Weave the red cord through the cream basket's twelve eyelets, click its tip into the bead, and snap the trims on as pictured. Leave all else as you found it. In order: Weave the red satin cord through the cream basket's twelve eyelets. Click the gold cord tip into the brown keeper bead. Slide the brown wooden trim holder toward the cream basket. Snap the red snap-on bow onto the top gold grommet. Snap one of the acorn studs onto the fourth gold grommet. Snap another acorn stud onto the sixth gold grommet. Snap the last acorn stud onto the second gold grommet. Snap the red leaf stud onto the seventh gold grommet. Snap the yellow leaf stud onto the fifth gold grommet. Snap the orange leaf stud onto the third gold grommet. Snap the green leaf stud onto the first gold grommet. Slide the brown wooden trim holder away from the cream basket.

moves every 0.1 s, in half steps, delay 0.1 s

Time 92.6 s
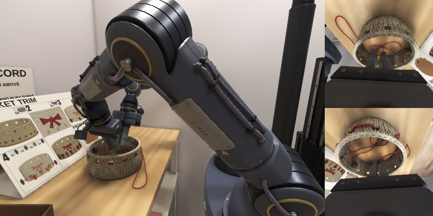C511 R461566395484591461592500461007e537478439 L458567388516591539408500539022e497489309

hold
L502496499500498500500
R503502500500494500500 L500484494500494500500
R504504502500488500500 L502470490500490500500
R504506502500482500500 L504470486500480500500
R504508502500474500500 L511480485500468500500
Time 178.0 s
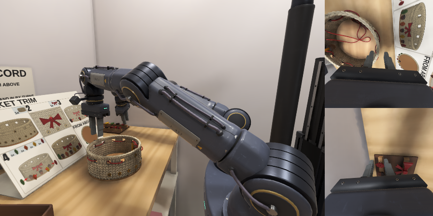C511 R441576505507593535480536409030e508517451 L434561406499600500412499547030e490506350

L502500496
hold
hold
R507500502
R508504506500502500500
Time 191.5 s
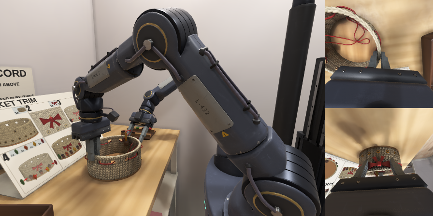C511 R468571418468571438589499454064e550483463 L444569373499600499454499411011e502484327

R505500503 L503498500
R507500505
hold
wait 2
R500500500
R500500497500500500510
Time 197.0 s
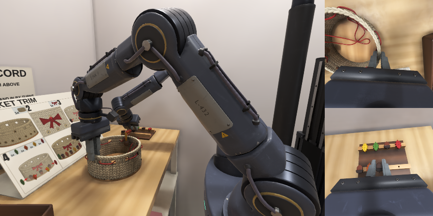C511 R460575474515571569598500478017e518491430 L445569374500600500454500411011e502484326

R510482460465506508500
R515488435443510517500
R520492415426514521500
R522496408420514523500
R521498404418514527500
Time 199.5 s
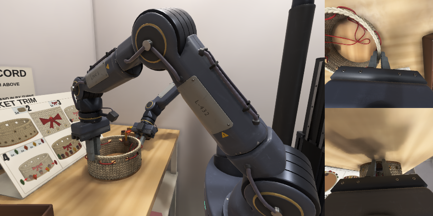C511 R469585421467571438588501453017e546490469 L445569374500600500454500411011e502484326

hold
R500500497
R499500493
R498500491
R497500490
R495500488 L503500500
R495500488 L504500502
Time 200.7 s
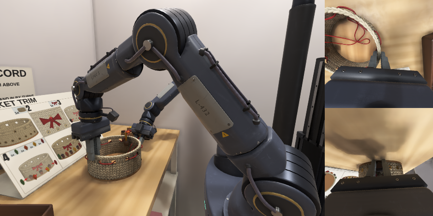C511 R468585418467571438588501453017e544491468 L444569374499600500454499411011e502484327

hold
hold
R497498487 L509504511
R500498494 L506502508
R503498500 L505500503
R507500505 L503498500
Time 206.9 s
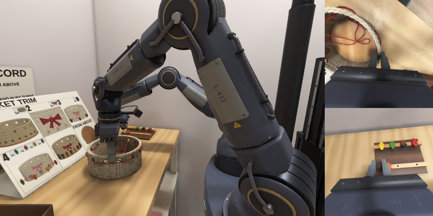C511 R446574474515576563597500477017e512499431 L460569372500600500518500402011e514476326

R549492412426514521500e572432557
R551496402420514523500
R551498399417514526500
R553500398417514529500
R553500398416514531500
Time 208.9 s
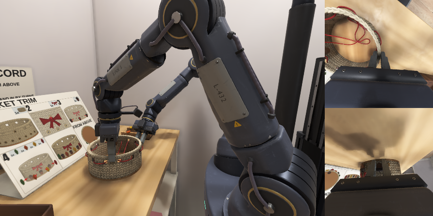C511 R470584422468571437589499454017e546489469 L460569372500600500518500402011e514476326

hold
hold
hold
hold
R499498496
R498500494
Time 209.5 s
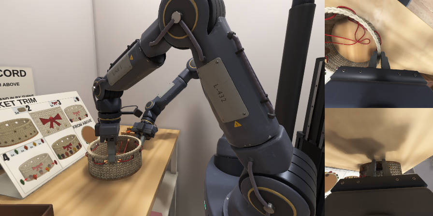C511 R469585421468571437589500454017e545490468 L460569372500600500518500402011e514476326

R498502491
R497502490
R497500487 L503498500
R496498485 L505500503
R493500482 L506502508
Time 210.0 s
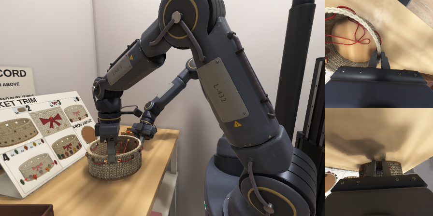C511 R468585420468571437589500454017e544490468 L460569372500600500519500402011e514476326

R493498482 L506502510
R493498480 L506502513
R493498480 L507504515
hold
L509504516
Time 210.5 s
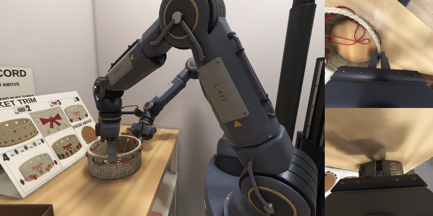C511 R467585419467571438588500453017e543490467 L460569372499600499520499402011e514476326

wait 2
R501498486 L505502512
R504500492 L504502507
R507500499 L503500503
R511500504 L503498500
R510500505 L502498499
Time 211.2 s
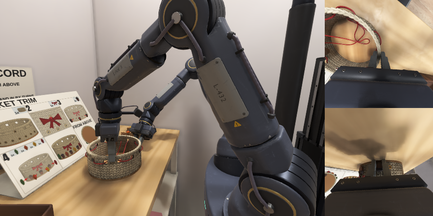C511 R468585419467571437589500454017e544490468 L460569372499600499519500402011e514476326

hold
hold
R503500500 L499498496
R500500497500500500510
hold
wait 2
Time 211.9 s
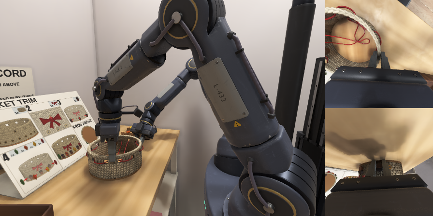C511 R468585419467571437589500453024e544490468 L460569372499600500518500402011e514476326

hold
hold
hold
R507496505
R510496512
R514494522
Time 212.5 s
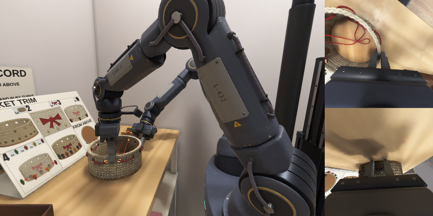C511 R469585420467571437589500454027e545490469 L460569372500600500518500402011e514476326

R515492530504498499500 L500498497
R511484543516496491500 L493498498500508500500
R506476560531494484500 L485498497500518500500
R504474588553490476500 L475498498502534499500
R506474615569488467500 L467498499500546500500
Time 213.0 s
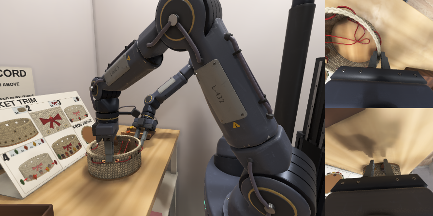C511 R471581435478586453591500458027e547483461 L457569372500600500505500400011e511477326

R506474628578486465500 L459498504500556500500
R506476634582486467500e457490437 L452500509500562500500
R505480632582486470500 L448500515500570500500
R506480634583486471500 L447498524500576500500
R506484631583488474500 L453498532500572500500
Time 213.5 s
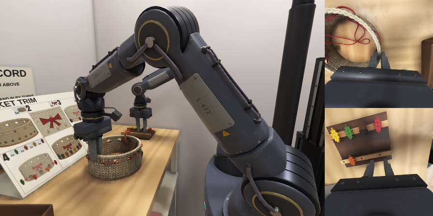C511 R472575470507598521595500470027e537481447 L443569375500600500447500415011e501485328

R506486628584486476500 L460498536500568500500
R504492604571488482500 L469498534500560500500
R504500576552490487500 L477498532500552500500
R501502538529494494500 L487498524500538500500
R502500512 L493498516500526500500
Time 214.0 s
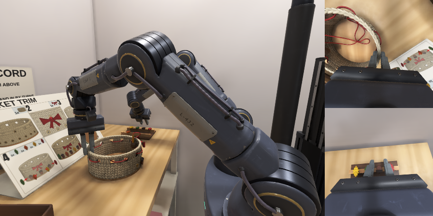C511 R473574494516571568598500478027e526486438 L435569384500600500412500453011e494494333

L496498508
L500498503500504500500
hold
hold
R500504497
R499510493
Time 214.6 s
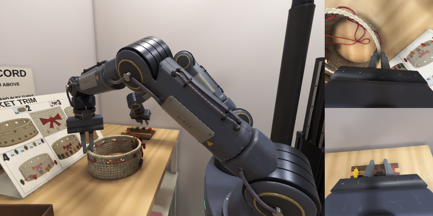C511 R473574494515571569598500478027e525486437 L434569385500600500409500458011e493495334

R499514490
R499516490
R501516492
R500512494
R502508496
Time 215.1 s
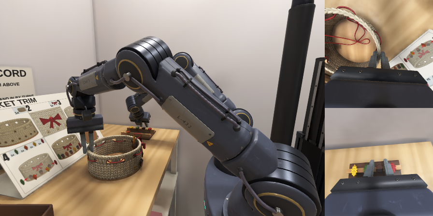C511 R472578492515571569598500478027e523488436 L434569385500600500409500458011e493495334

R500504497500500500473
R502502499
hold
hold
hold
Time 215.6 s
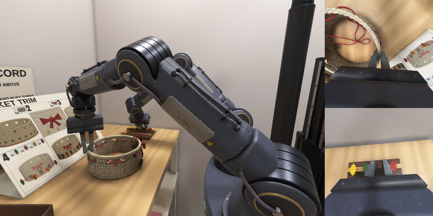C511 R472580492515571569598500478018e523488436 L434569385500600500409500458011e493495334

hold
hold
R502492499
R502484499
R502476499
R502474493497500500500
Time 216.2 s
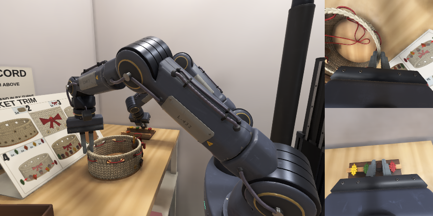C511 R472577492515571569598500478017e524487436 L434569385500600500409500458011e493495334

R501476473483504504500
R502482446465506508500
R501488415445510515500
R498492386426514521500
R499494375418514524500
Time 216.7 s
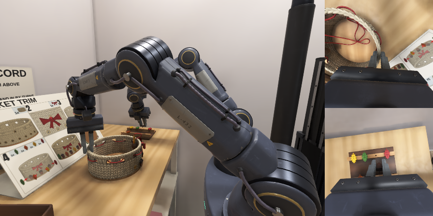C511 R472573475511592537596500472017e534481443 L434569385500600500409500458011e493495334

R498498371417514529500
R498500368416514531500
R500502369416514531500
R500504369418514533500
R498508376423514533500
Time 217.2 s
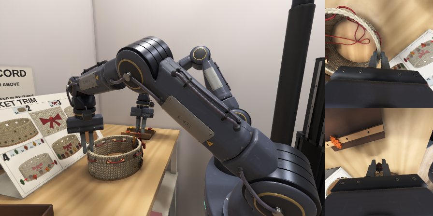C511 R472574441485592465592500460017e548479455 L434569385500600500409500458011e493495334

R499512399436512530500
R500514429454510523500
R500508460475506513500
R501502486491502505500
hold
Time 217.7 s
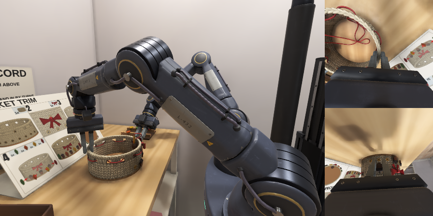C511 R471576425467571437589500454017e551484464 L434569385500600500409500458011e493495334

hold
R500514494
R498528491
R495536491500498500500
R494534490
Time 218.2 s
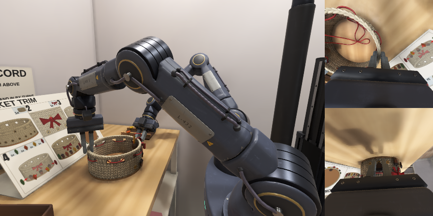C511 R470581424468571437589500454017e548487466 L434569385500600500409500458011e493495334

R495524488
R495512488
hold
hold
hold
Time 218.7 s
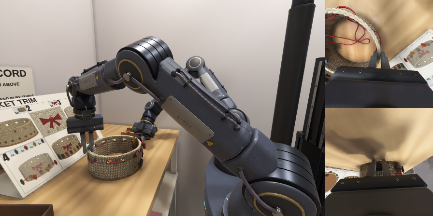C511 R469585422468571437589500454017e545489467 L434569385500600500409500458011e493495334

hold
R502500496
R499500493
R498500491
R497500490e488500492
R495500488 L503498500
R496500485 L504500502
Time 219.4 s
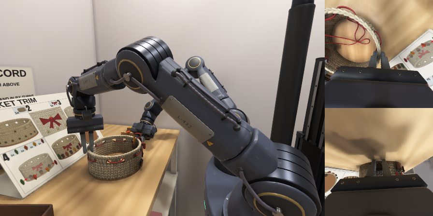C511 R468585420468571437589500454017e543489466 L434569385500600500409500458011e493495334

R494500484 L507500505
R494498484 L508502509
R494498481 L509502511
R493498480 L512504514
hold
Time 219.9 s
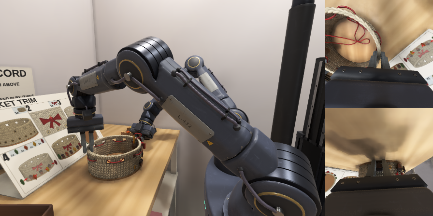C511 R468585419468571438589500454017e543489465 L434569385499600500409499458011e493495335

L513504512502500499500
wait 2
R495498488 L511504509
R500498494 L510502505
R503500500 L506500500
R505500506 L505498496
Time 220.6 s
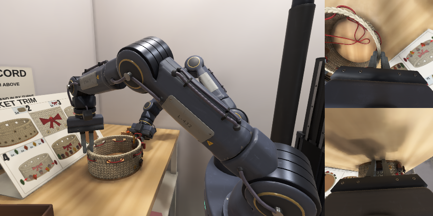C511 R468585419468571437589500454017e543489465 L434569385499600500409499458011e493495335

R505500506
hold
hold
R501500502
R500500497500500500510
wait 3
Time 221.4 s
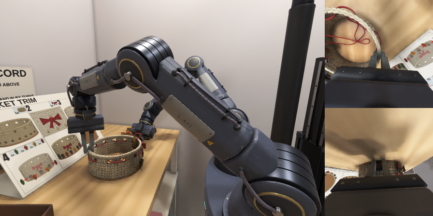C511 R468585419468571437589500455019e543489466 L435569385500600500409500458011e493495334

hold
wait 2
R504496505
R510496512
R514494522
R515492530503500500500 L502498499
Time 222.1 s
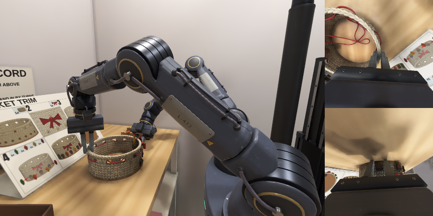C511 R469585421468571437589500455027e545489467 L435569385500600500409500458011e493495334

R513484544516498491500 L500498500500504500500
R515476558533494483503 L500498503500508500500
R519472584555490475500 L498498504500512500500
R524474608571488469500 L499498508500514500500
R524472624579486467500 L498498510500518500500
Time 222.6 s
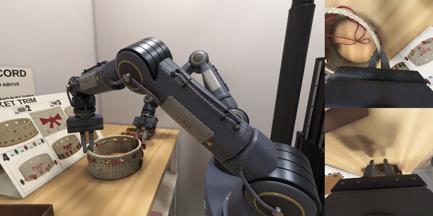C511 R473580437481589458591500459030e547480456 L434569386500600500407500463011e492496335

R523474630582486467500 L498498513500522500500
R523478627584488469500 L497498515500522500500
R523480627585488470500 L499498517500522500500
R523482627586486475500 L500498513500520500500
R522486623583486477500 L501498510500516500500
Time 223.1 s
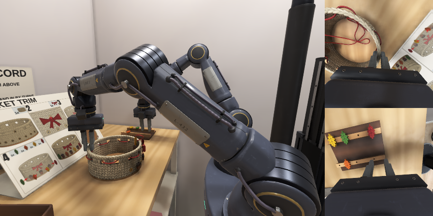C511 R479575471509595528596500471030e540478443 L433569390500600500402500482011e491499338

R519492599571488482500 L501496507498512501500
R514498572552492487500e452520459 L501498504498508501500
R508500538529494494500 L501498502500504500500
hold
hold
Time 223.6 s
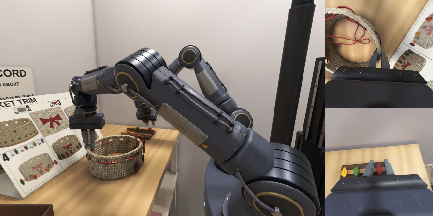C511 R483574491515571569598500479030e532481435 L433569392500600500401500489011e490500339

hold
hold
R499504496
R498510488
R498514486
R498516488
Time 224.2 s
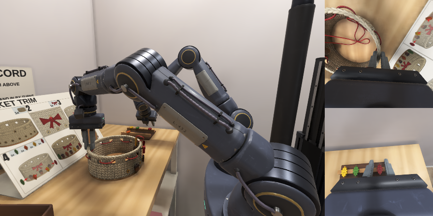C511 R482576489515571569598500479030e530482434 L433569392500600500401500489011e490500339

R499514493
R500512494
R500508497
R502506499500500500470
hold
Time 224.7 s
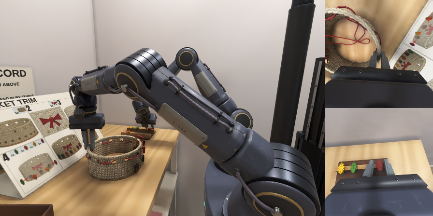C511 R482579488515571569598500479030e528483434 L433569392500600500401500489011e490500339

hold
hold
hold
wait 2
R502494499
R502486499
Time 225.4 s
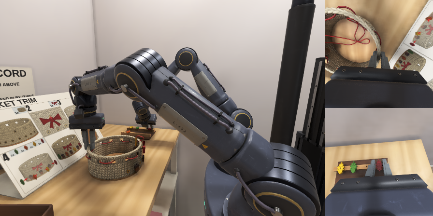C511 R482579488515571569598500479021e528483434 L433569392500600500401500489011e490500339

R502478499
R502474496497502500500
R498476476484504503500
R493480448465506508500
R490484417443510517500
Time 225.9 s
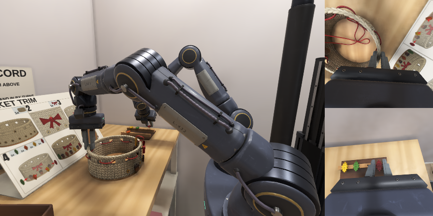C511 R481574483515579559597500476021e534479436 L433569392500600500401500489011e490500339

R485488395427514519500
R480492381418514524500
R479496376415514527500
R482498376416514531500
R482500376418514533500
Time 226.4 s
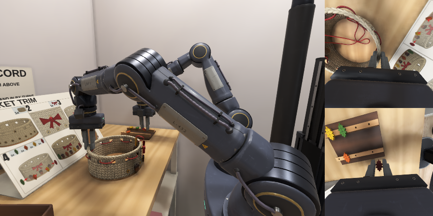C511 R476572453497600493594500465021e547477448 L433569392500600500401500489011e490500339

R480502378419514534500
R480506383422514535500
R484510404436512530500
R490512432454510523500
R497508463476506512500
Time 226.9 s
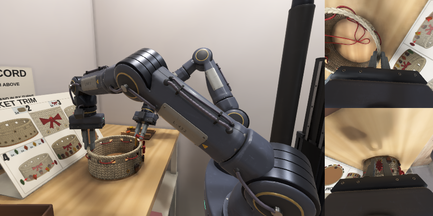C511 R471574426469574440589500455021e551481461 L433569392500600500401500489011e490500339

R501504486491502505500
hold
hold
R500512494499500498500
R498526491499498498500
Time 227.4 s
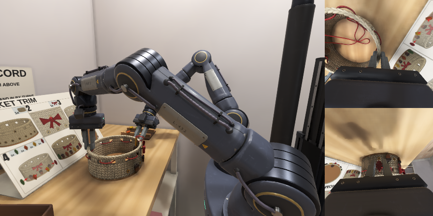C511 R471576424468571437589500454021e550483462 L433569392500600500401500489011e490500339

R495534488499498498500
R494534487
R496524485
R497510487502500499500
hold
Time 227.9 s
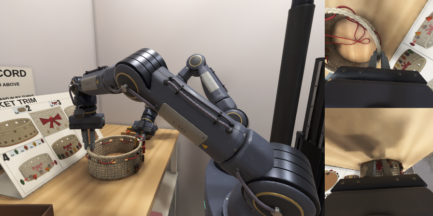C511 R470583421469571436589499455021e544487464 L433569392500600500401500489011e490500339

R500500497
hold
hold
R500500497
R499500493
R498500491
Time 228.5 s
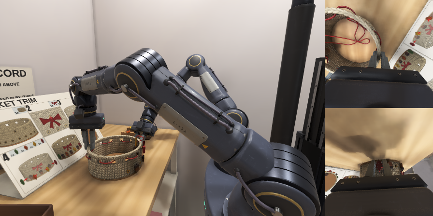C511 R469583421469571437589498455021e544487464 L433569392500600500401500489011e490500339

R497500490
R495500488 L504498499
R494498484 L505500503
R493500480 L506500508500502500500
R490500479 L508502509
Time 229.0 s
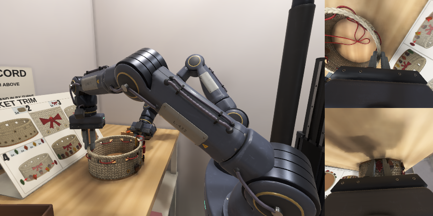C511 R468583419469571437589498455021e543487463 L432569392500600500401500490011e490500340

R490500479 L510504512
R491500477 L513504512
R490500479
hold
L514506514
hold
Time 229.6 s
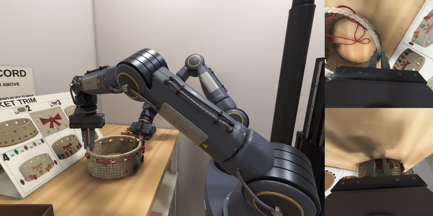C511 R468583418470572437589498455021e542487463 L432568392499600499400499490011e490500340

hold
R494500487497500503500 L512504508
R498500494 L511502504
R501500502e497502500 L510502499
R505500509 L507500496
R505500509
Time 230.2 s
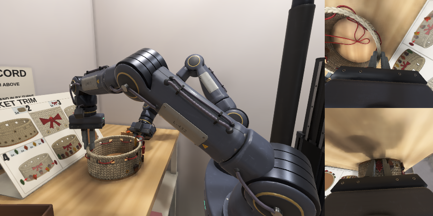C511 R468583418470571436590498455021e542487463 L433569392500600500401500489011e490500339

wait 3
R501500502
R499500498500502500510
R499500498500502500508
hold
hold
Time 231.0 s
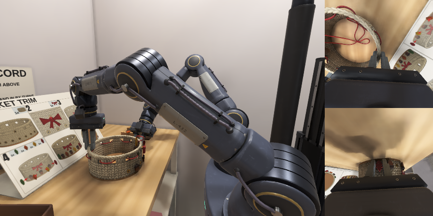C511 R468583419469570436589498455031e542487463 L433569392500600500401500490011e490500339

hold
R507498505
R513496512
R515494524
R513492531504498499500 L500496497500500500500
